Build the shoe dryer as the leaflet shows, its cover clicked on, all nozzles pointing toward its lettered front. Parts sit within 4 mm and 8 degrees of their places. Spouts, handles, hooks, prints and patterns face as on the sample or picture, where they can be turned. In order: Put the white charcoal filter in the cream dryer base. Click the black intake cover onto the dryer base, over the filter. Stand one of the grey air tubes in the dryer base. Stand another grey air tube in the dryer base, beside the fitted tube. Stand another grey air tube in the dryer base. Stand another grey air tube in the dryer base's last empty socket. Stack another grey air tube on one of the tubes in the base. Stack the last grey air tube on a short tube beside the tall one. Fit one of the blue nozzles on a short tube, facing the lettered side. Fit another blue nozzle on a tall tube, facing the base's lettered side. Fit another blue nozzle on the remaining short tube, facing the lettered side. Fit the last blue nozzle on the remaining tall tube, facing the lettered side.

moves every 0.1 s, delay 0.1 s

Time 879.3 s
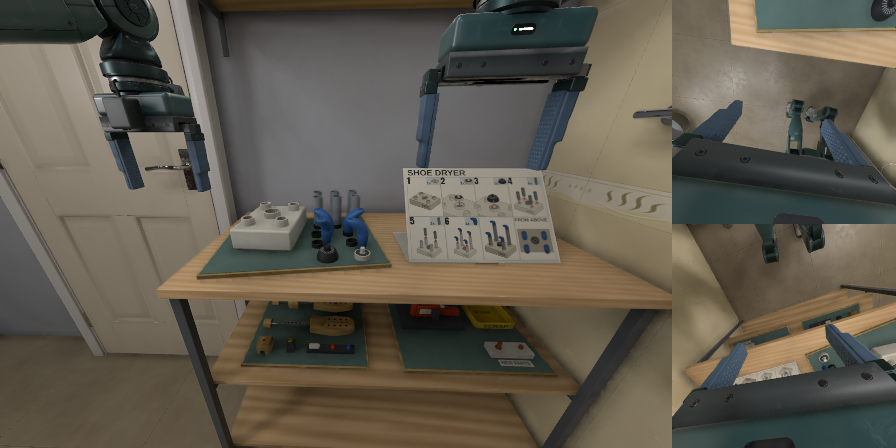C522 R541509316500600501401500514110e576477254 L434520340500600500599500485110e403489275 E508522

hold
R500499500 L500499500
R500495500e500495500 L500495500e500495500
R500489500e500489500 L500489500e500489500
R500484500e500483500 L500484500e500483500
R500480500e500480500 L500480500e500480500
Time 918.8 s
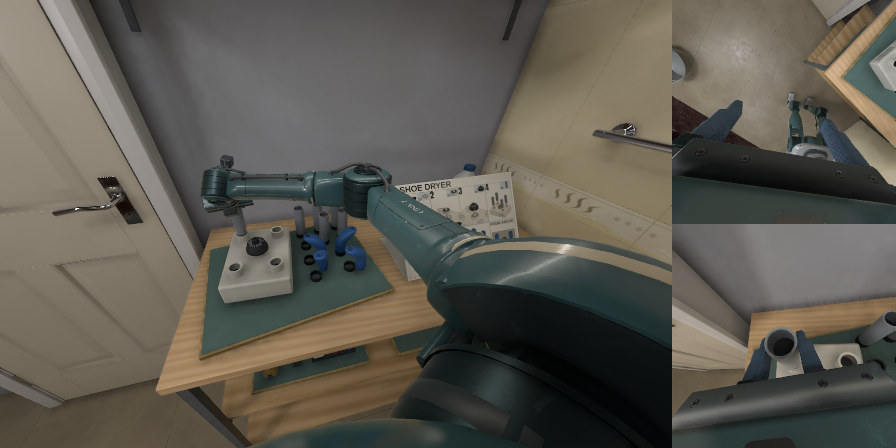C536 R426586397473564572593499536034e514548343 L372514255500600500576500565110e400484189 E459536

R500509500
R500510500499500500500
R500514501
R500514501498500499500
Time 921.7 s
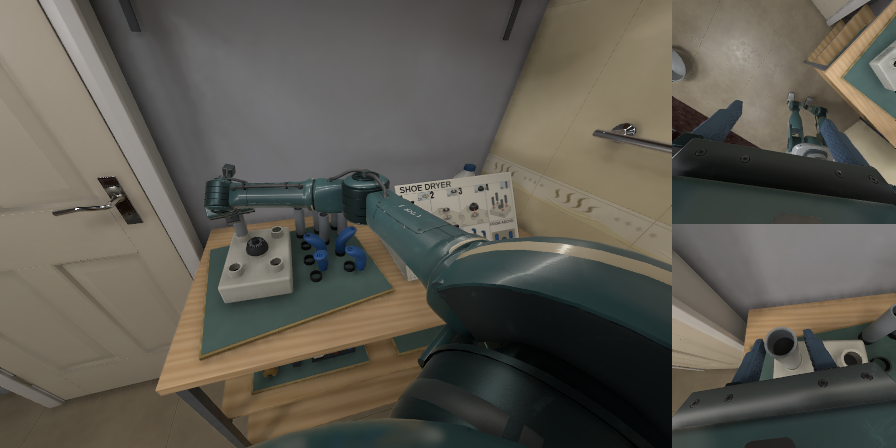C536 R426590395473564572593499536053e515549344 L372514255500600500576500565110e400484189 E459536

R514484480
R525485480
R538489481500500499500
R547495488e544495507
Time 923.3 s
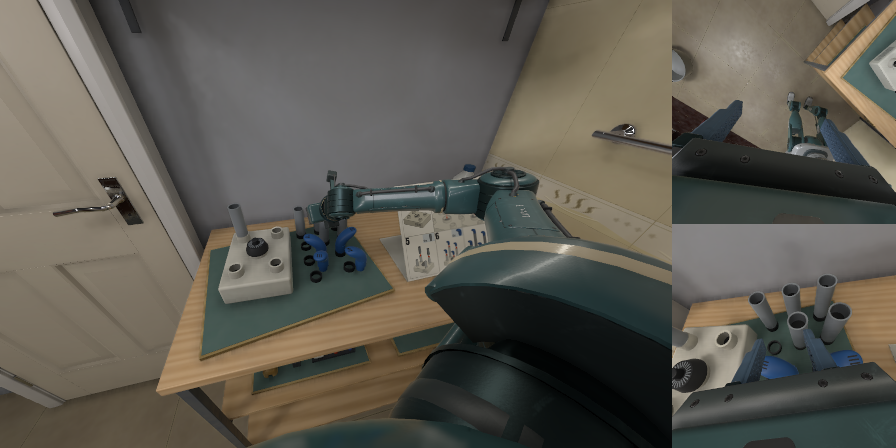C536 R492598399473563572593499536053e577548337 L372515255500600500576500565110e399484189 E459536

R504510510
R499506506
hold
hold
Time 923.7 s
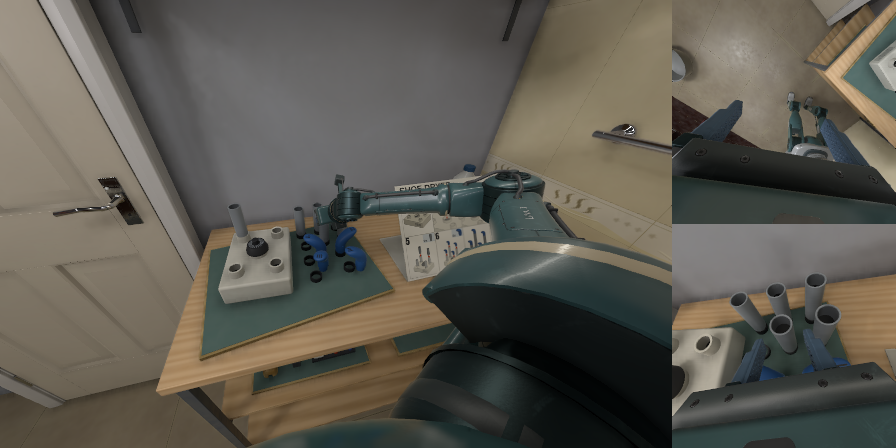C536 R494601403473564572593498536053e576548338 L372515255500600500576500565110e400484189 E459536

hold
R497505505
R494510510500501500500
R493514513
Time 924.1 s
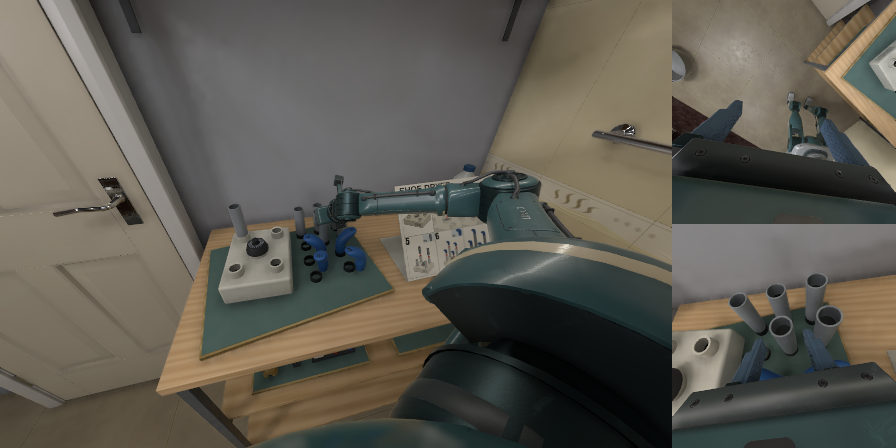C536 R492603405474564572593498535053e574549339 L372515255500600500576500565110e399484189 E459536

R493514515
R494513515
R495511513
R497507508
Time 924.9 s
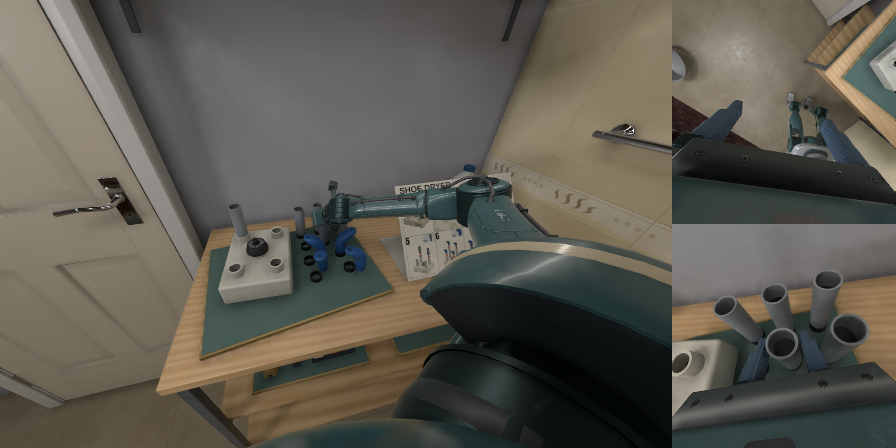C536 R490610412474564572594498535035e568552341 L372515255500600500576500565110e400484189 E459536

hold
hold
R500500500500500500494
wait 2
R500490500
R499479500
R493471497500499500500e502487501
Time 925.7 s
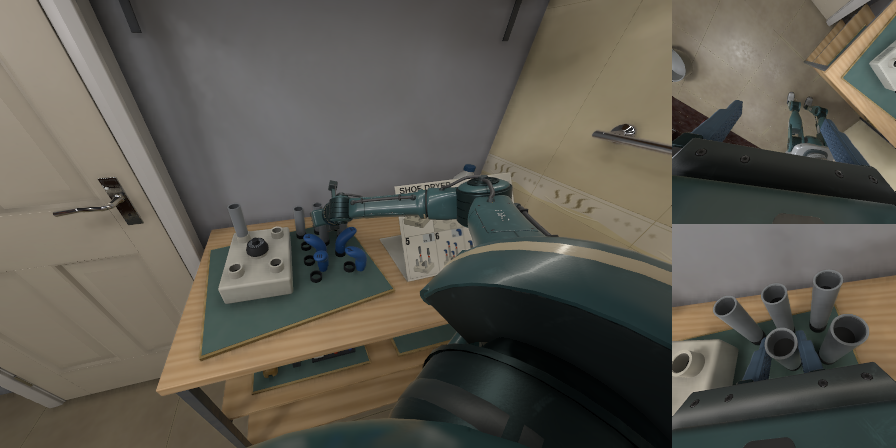C536 R489607412474564573594498535034e569551341 L372515255500600500576500565110e400484189 E459536

R486468494500498500500
R475464491500497500500
R466462490501496500500
R459466490501495500500
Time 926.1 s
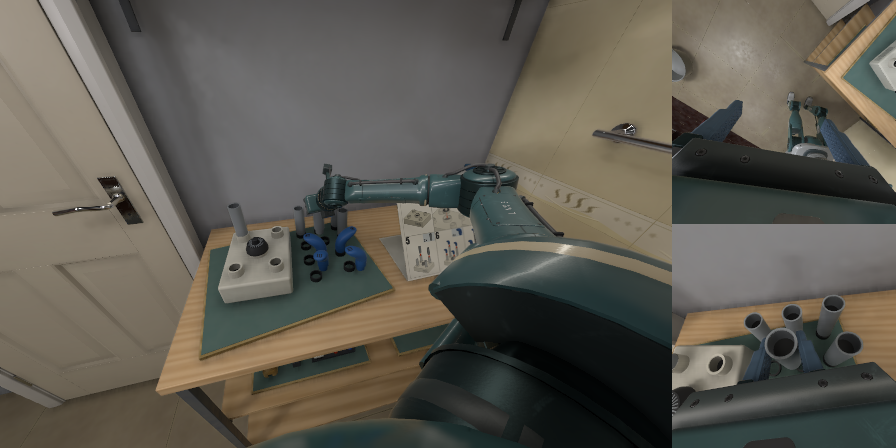C536 R482592409471564572592499538034e565546343 L372515255500600500576500565110e400484189 E459536

R455473491501495501500
R452479489501495501500
R453486487501495501500
R459492487
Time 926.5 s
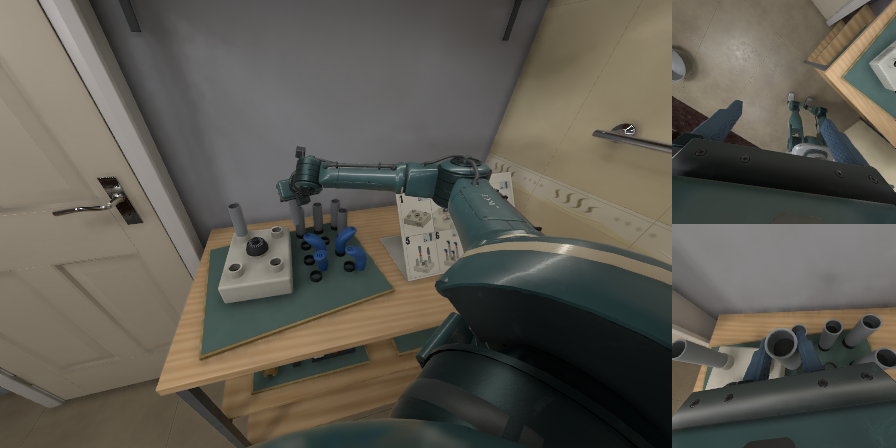C536 R462582405466562570589499545034e551544347 L372515255500600500576500565110e400484189 E459536

R469499489500498500500
R483506493
R493511497500499500500
R499509499
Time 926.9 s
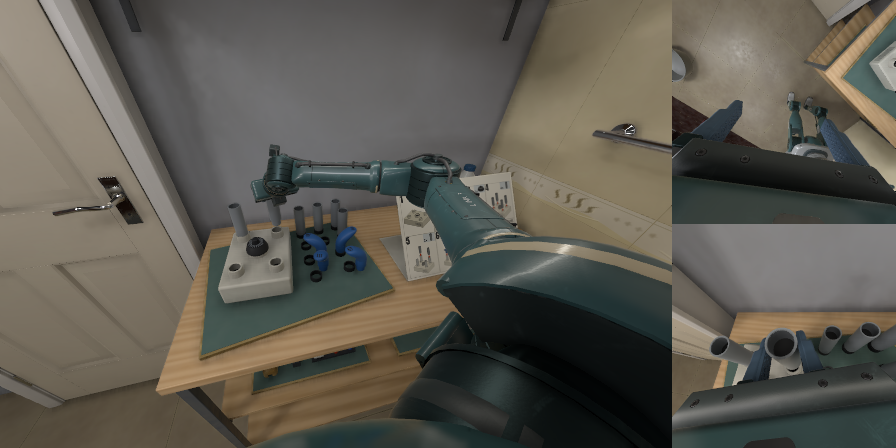C536 R451582402464562569588499547034e544545348 L372515255500600500576500565110e400484189 E459536

hold
hold
R500500500
hold
R500502499
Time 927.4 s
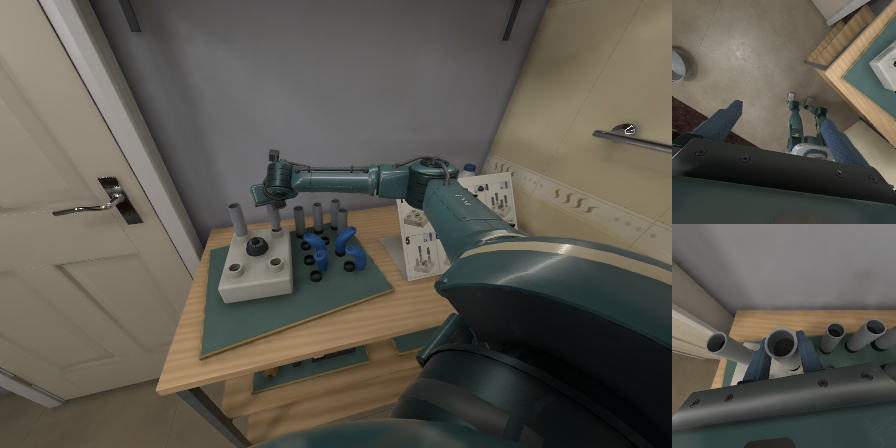C536 R451584401463562569588499548034e544546347 L372515255500600500576500565110e400484189 E459536

R501503499500499500500
R501504499
R500504500
R499505500
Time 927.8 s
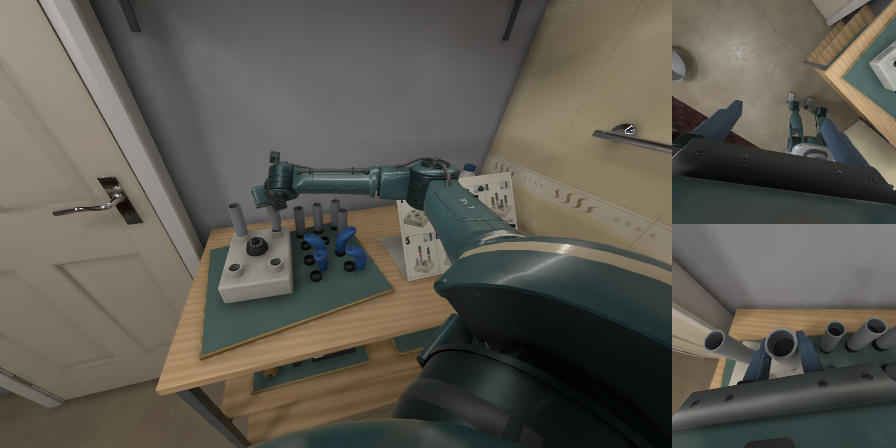C536 R451585401463562569587499548034e545546347 L372515255500600500576500565110e400484189 E459536

R500506500
R500507500
R500509500499500500500
R500514501
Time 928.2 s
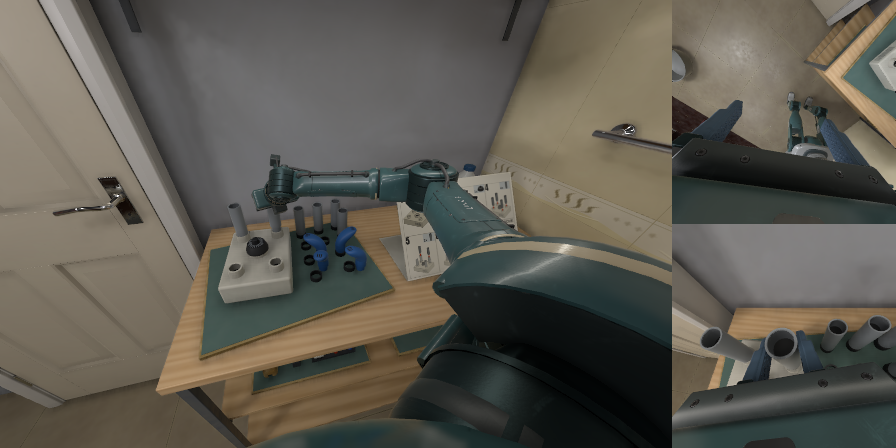C535 R451587401462562569587499549034e544547348 L372515255500600500576500565110e399484189 E459536

R500520501498501499500
R500526501
R500530502497500498500
R500520502
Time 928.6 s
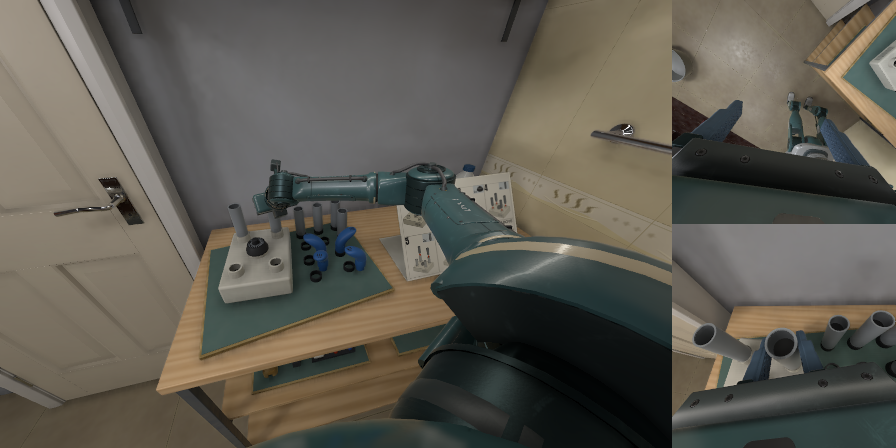C535 R451591401463563569588499548034e544549348 L372515255500600500576500565110e400484189 E459536

R501514500498500499500
hold
hold
R500507500499500499500
R500502500500500500519
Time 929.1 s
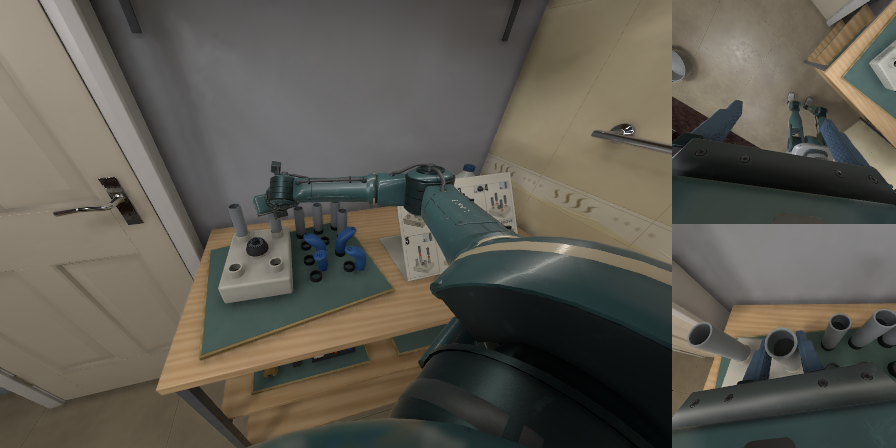C535 R451591402463563568588499548034e544549348 L372515255500600500576500565110e399484189 E459536

R500501500e502496500
hold
hold
hold
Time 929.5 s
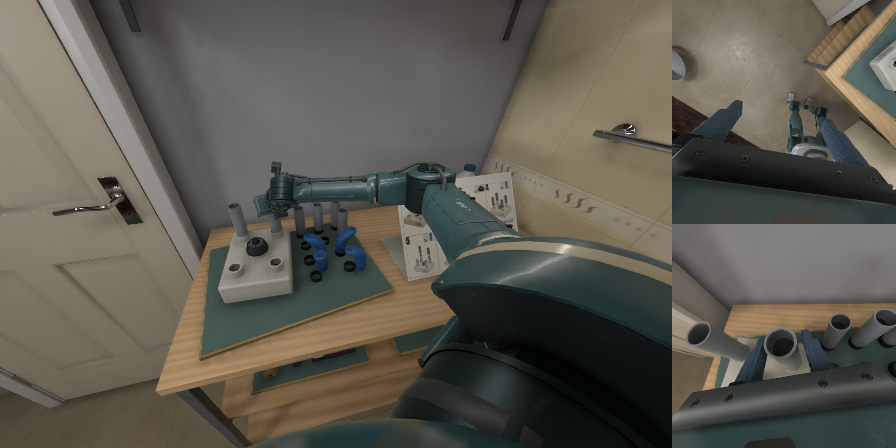C536 R451591401463563568588499548053e544548347 L372515255500600500576500565110e400484189 E459536

hold
hold
hold
R504493493
R509487487
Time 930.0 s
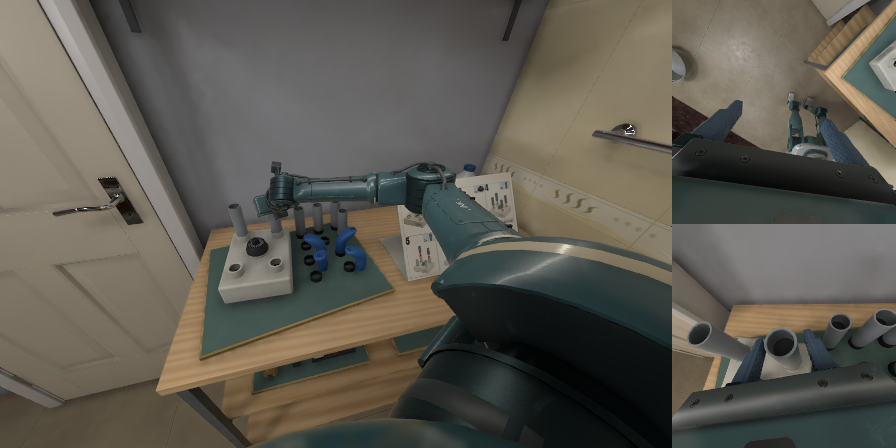C536 R452591400463563568588499548053e545548347 L372515255500600500576500565110e400484189 E459536

R513482482
R518482480
R527485484
R537492490
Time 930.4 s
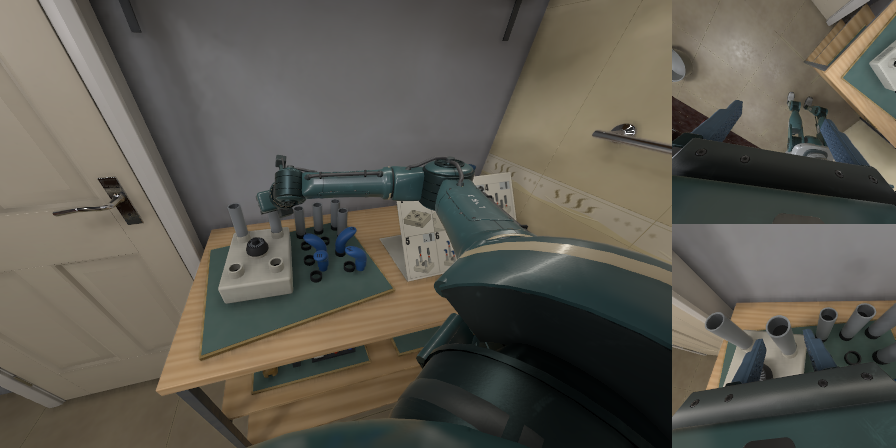C536 R460583392463562569588499548053e554545346 L372515255500600500576500565110e400484189 E459536

R545500498
R550506504
R550513508
R549517511499500499500
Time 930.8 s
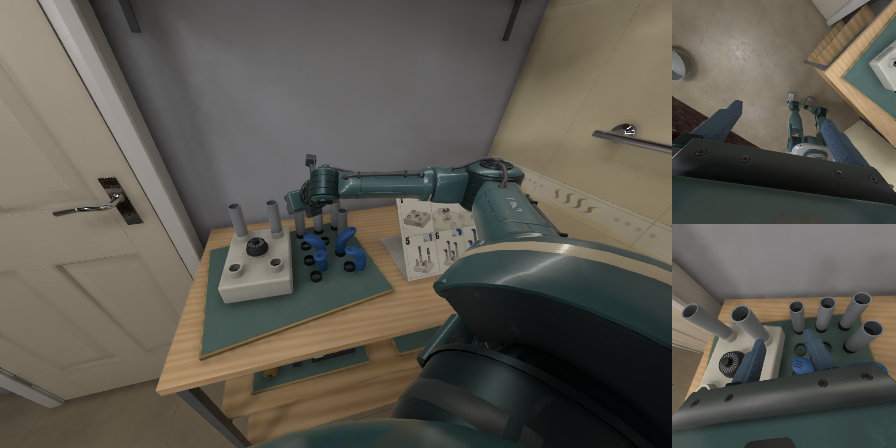C536 R480585393463563569588499548053e573545340 L372515255500600500576500565110e400484189 E459536

R546519515
R545519518
R544519521
R542518522
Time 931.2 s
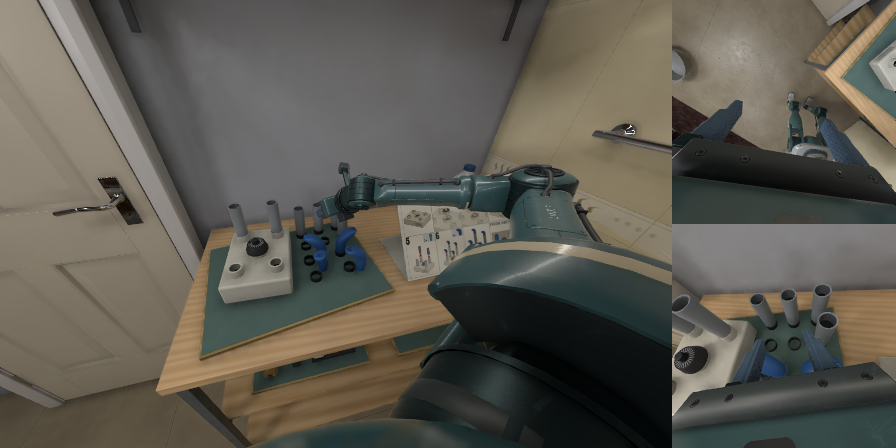C536 R499593400463563568587499548053e586544331 L372515255500600500576500565110e400484189 E459536

R535517521
R526514519
R512512515
R502510511
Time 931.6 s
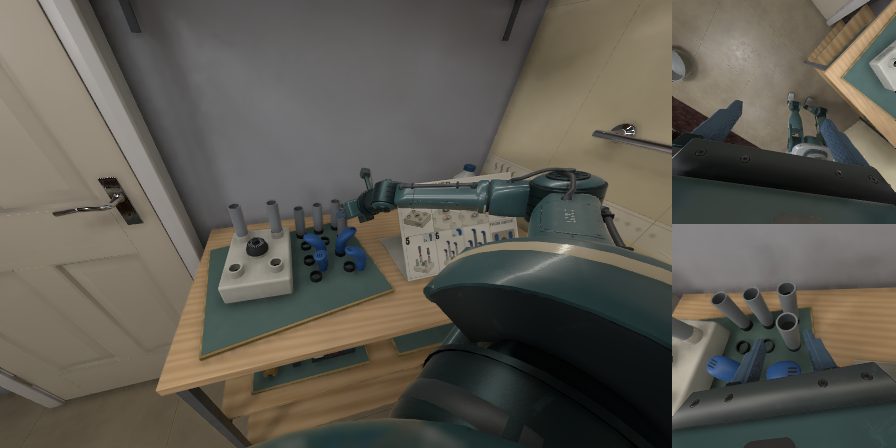C536 R511599408463564568587498549053e590544329 L372515255500600500576500565110e400484189 E459536

R498506506
hold
hold
hold
R497505504
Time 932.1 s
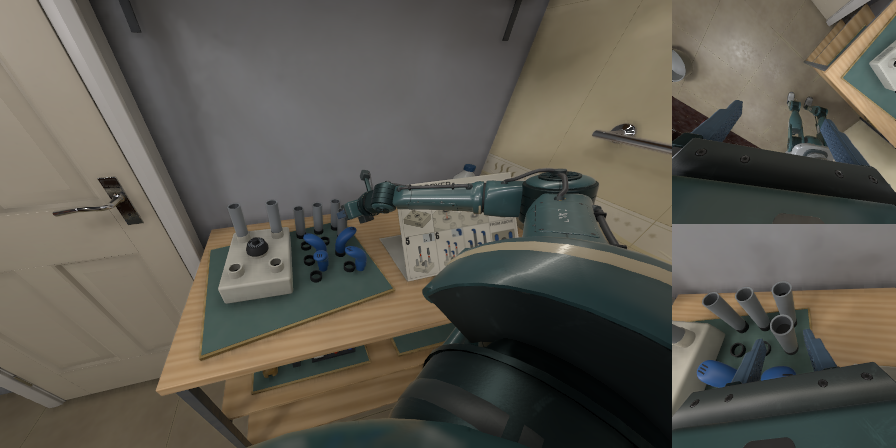C536 R510601409464564568587498548053e588545330 L372515255500600500576500565110e400484189 E459536

R494510509
R492514513
R492514514
R492514514
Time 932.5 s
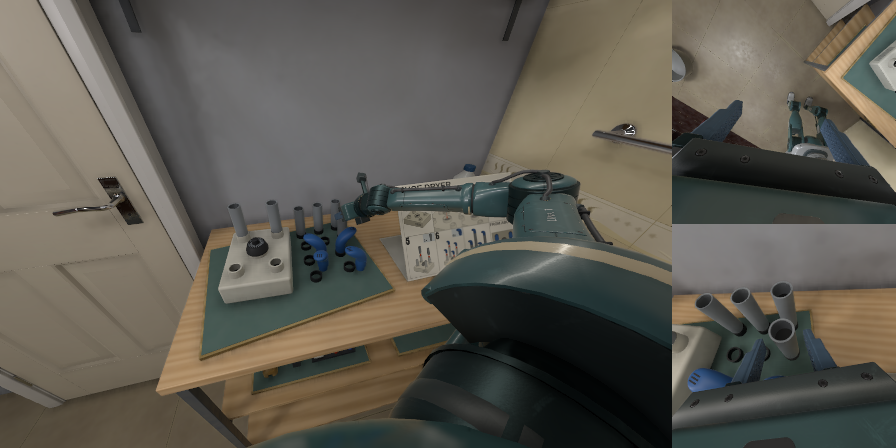C536 R508606414463564568587498549053e584547333 L372515255500600500576500565110e400484189 E459536

R493511512e485502510
R496507508
R498503504500501500476
R499502501
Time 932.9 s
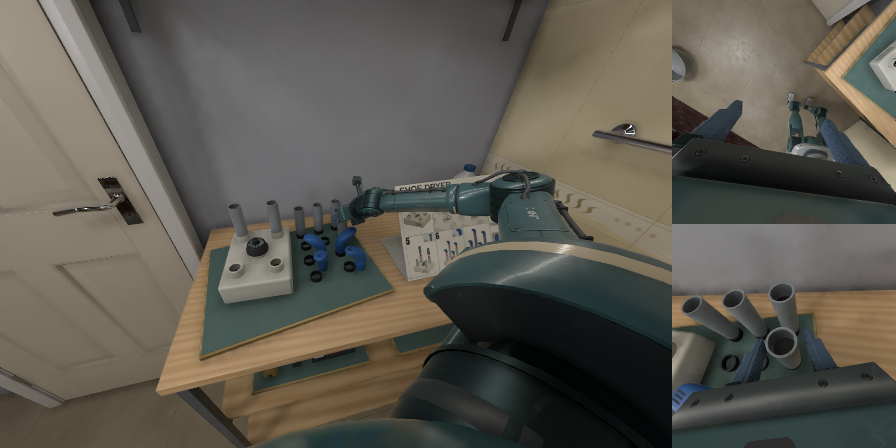C536 R506610418464564568588498548052e579548336 L372515255500600500576500565110e400484189 E459536

R499501501
hold
hold
hold
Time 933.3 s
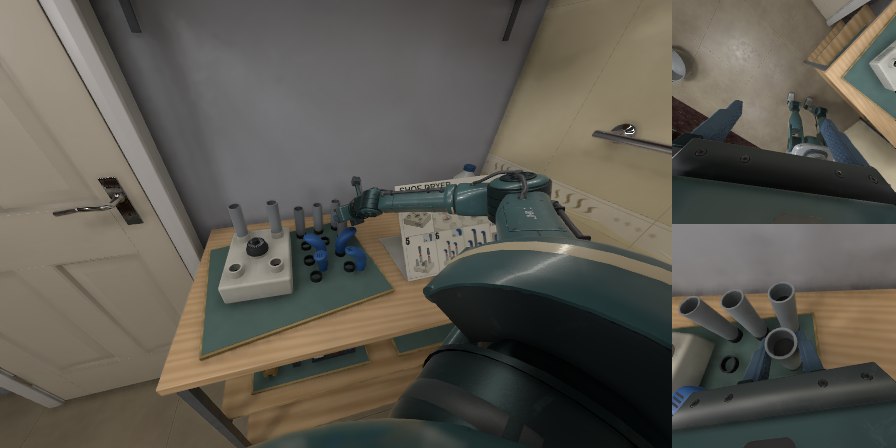C536 R505610418464564568588498548034e579548336 L372515255500600500576500565110e400484189 E459536

hold
R500491500
R499481499
R495476495
R488476490500499500500
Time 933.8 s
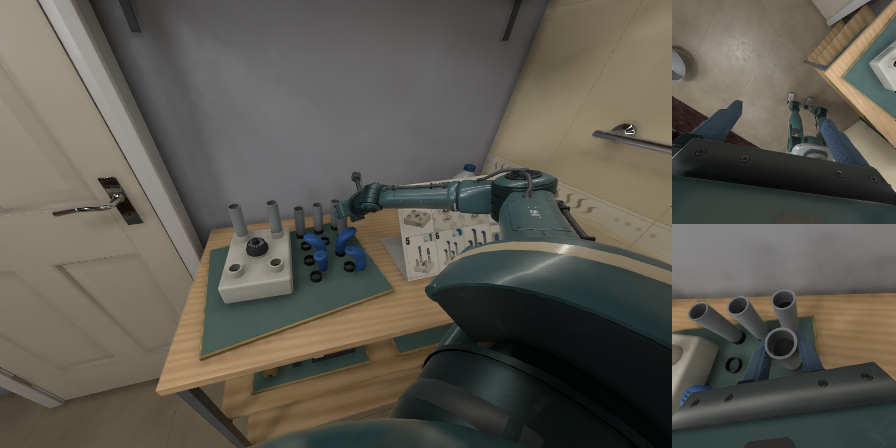C536 R505604417464564568588499548034e580546335 L372515255500600500576500565110e400484189 E459536

R479473483501498500500
R472469476
R468467471500498500500
R467468470500498500500
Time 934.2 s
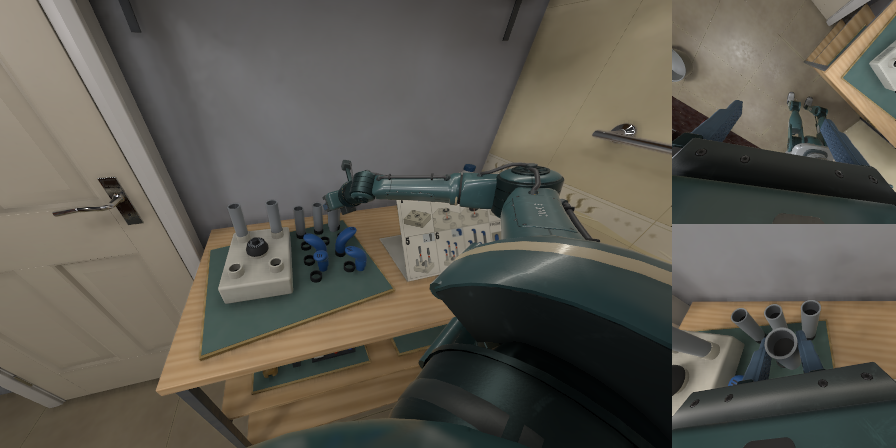C536 R494591408463563568587498550034e580544336 L372515255500600500576500565110e400484189 E459536

R466469471500498500500
R465470471500498500500
R464472470500497500500
R464473470500497501500e478492511
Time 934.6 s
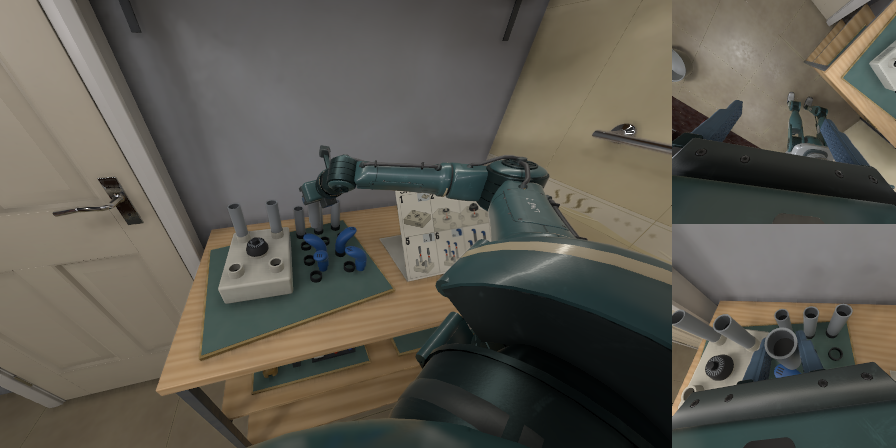C536 R479578395460563567585498552034e573543340 L372515255500600500576500565110e400484189 E459536

R462476469500497501500e474491510
R460481468501497500500e467493512
R458491468501498500500e462497512
R457499468500498501500e460498510
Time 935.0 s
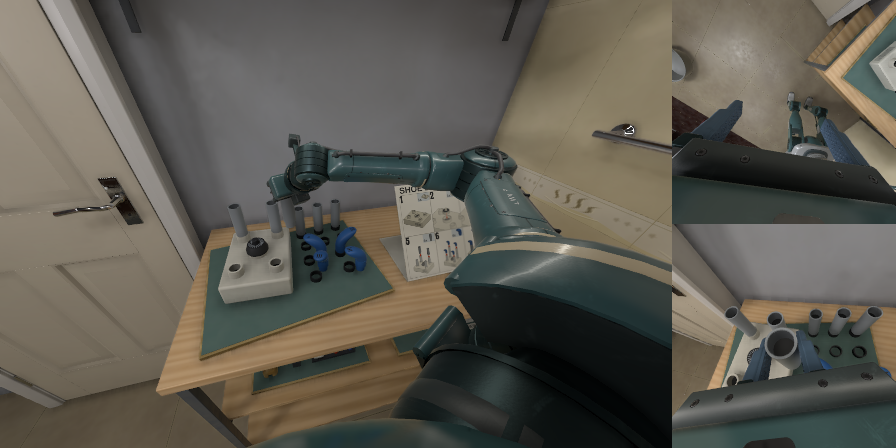C536 R462570382457562566583498556034e560540345 L372515255500600500576500565110e400484189 E459536

R457508468500498501500
R457513469501497500500
R458516469
R460517470500498500500
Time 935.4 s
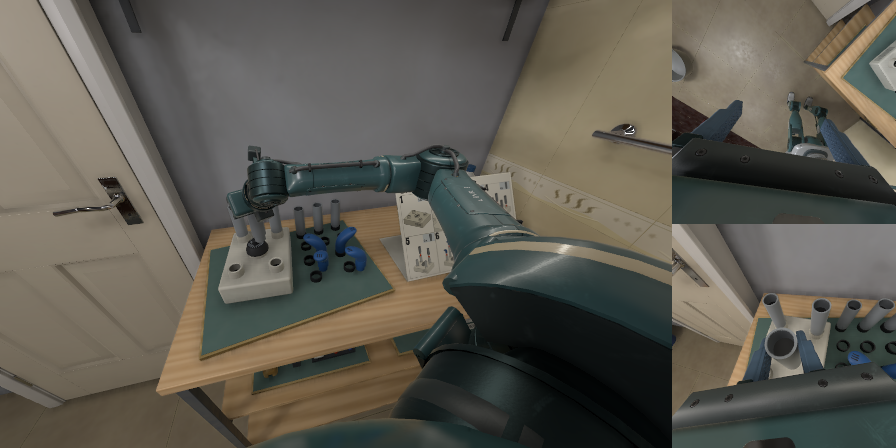C536 R443575369455562565581499558034e541541348 L372515255500600500576500565110e400484189 E459536

R466517474
R474516479500499501500
R484516487
R493515494
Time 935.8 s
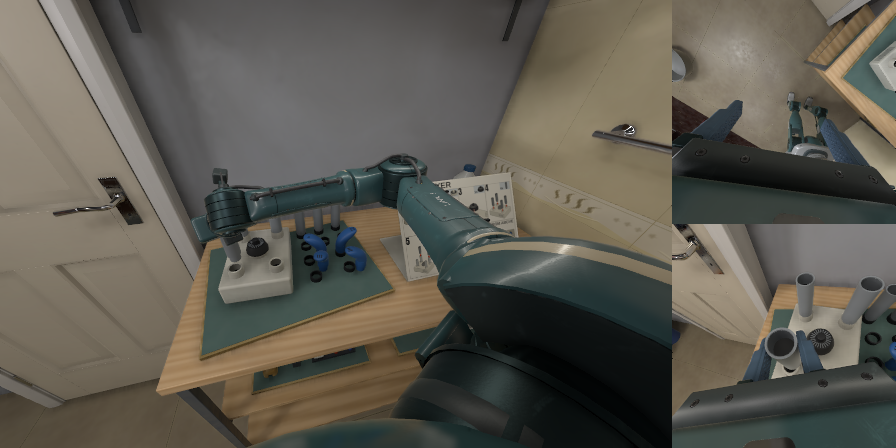C536 R431582360453561564581499559034e528545347 L372515255500600500576500565110e400484189 E459536

R499509499
hold
R500500500
hold
hold
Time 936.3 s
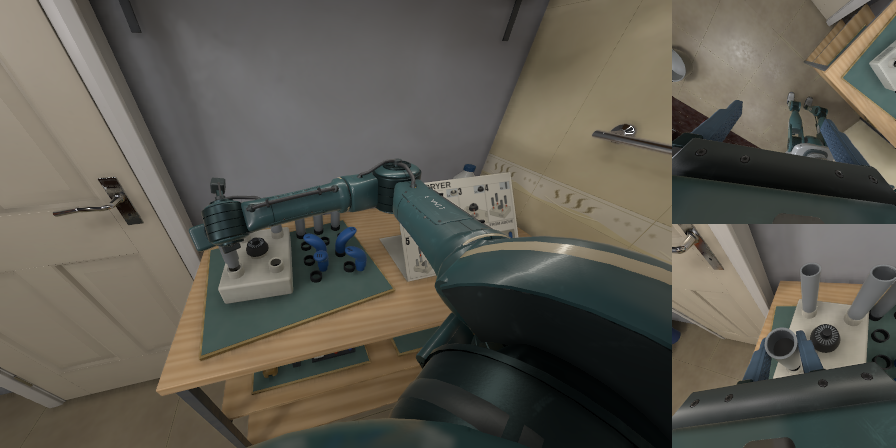C536 R431584360453561564580499559034e528547347 L372515255500600500576500565110e400484189 E459536

R500501500499499499500
R500502499498499499500
R500502500
R500503500
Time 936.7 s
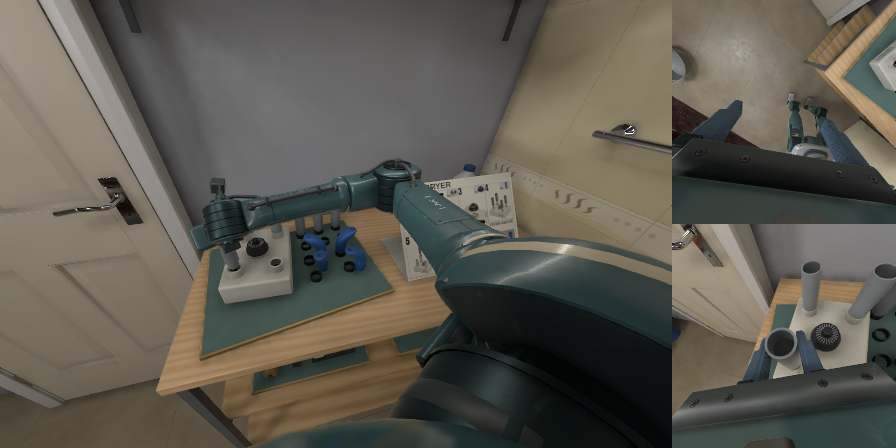C536 R431585360453563562580500560034e528547347 L372515255500600500576500565110e400484189 E459536

R500505500500500499500
R500506500
R500507500
R500509500
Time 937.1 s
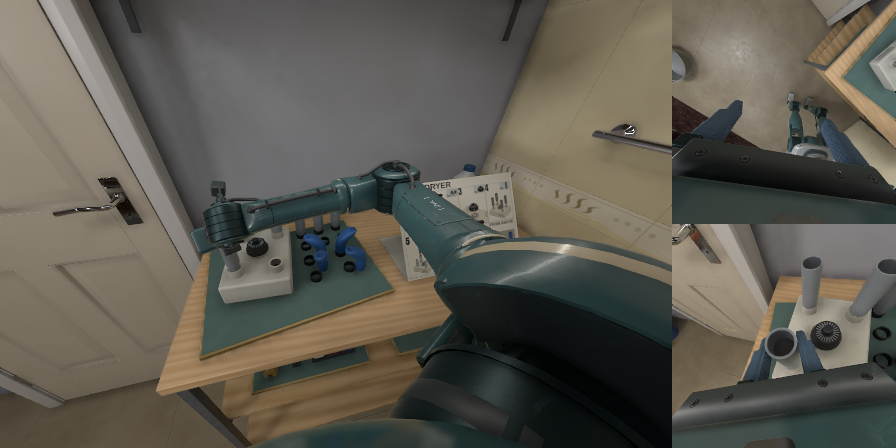C536 R431587360454563562580499560034e527547347 L372515255500600500576500565110e400484189 E459536

R501512500499500500500
R501518500498500499500
R500523501
R500522501
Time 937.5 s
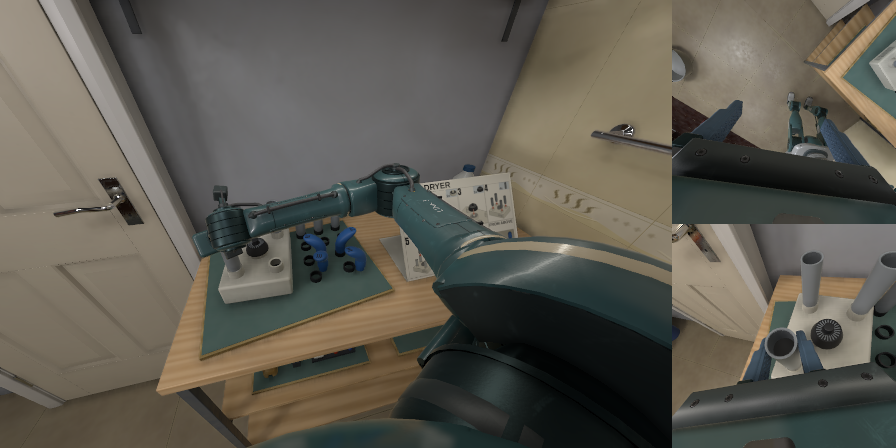C535 R431590360454563562580500560034e527549347 L372515255500600500576500565110e399484189 E459536

hold
hold
R500511500498500498500
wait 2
R500506500499500499500
R500502500500500499519
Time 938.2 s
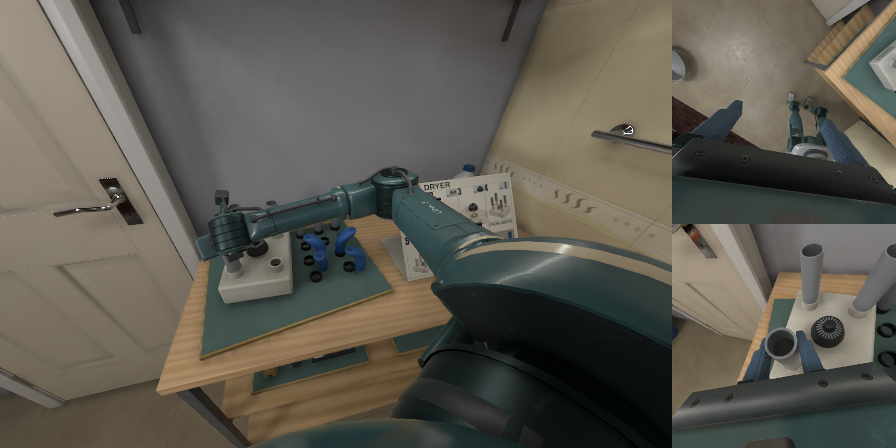C535 R430591360454563562580500560034e527550347 L372515255500600500576500565110e399484189 E459536

R500501500
R500501500500500500500
hold
hold
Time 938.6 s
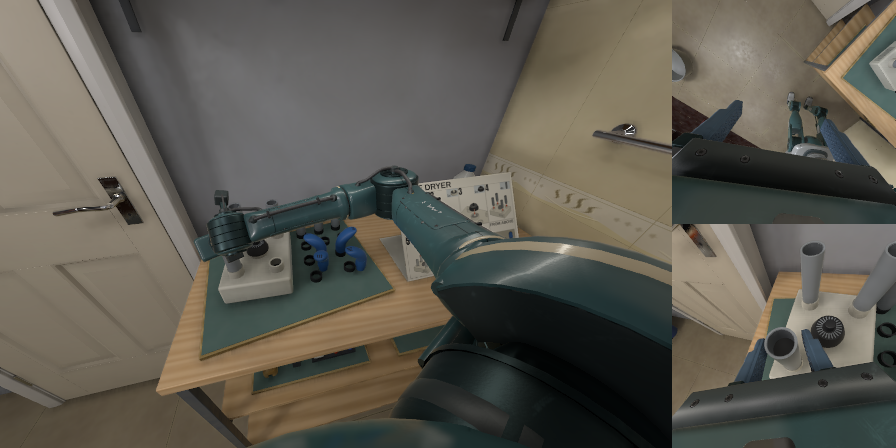C536 R431592360454563562580499560053e528550346 L372515255500600500576500565110e400484189 E459536

hold
R505493494
R511486487e506489502
R517480484e509487502
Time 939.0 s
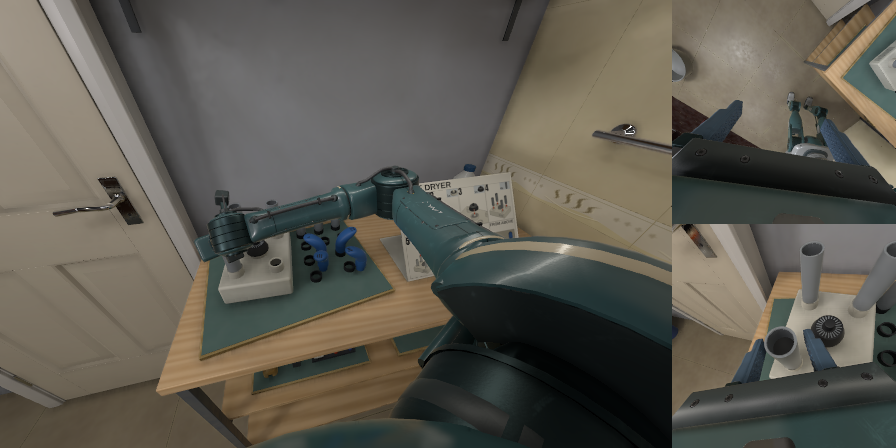C536 R432590358454563562580500560053e529548347 L372515255500600500576500565110e400484189 E459536

R522479485
R531481494
R540486505500501499500
R545491517500502499500
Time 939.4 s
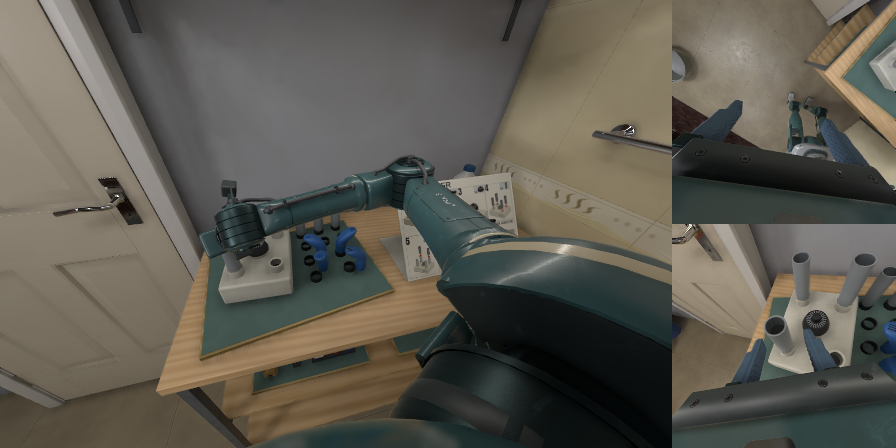C536 R443581354454563562580500560053e540544348 L372515255500600500576500565110e400484189 E459536

R546496526500502500500
R544500533499502500500
R542503537499503500500
R539505539500503500500
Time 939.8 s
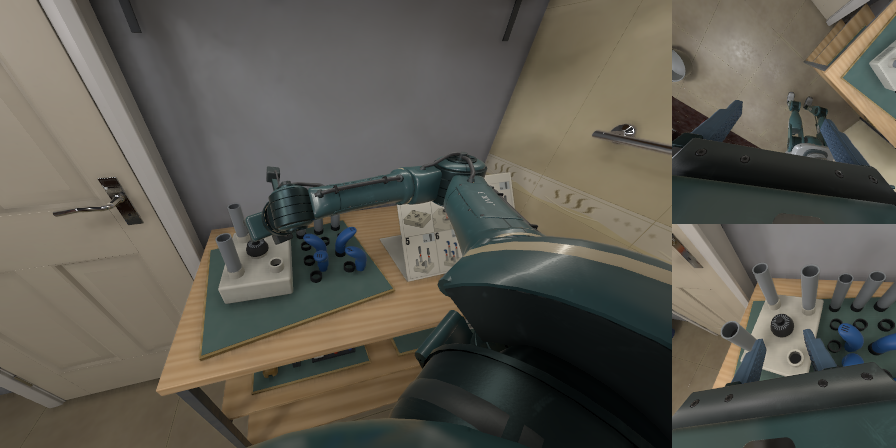C536 R462580365456564563582500558053e562543344 L372515255500600500576500565110e399484189 E459536

R537507541
R536508542500502500500
R536509543500503500500
R535509542500503500500
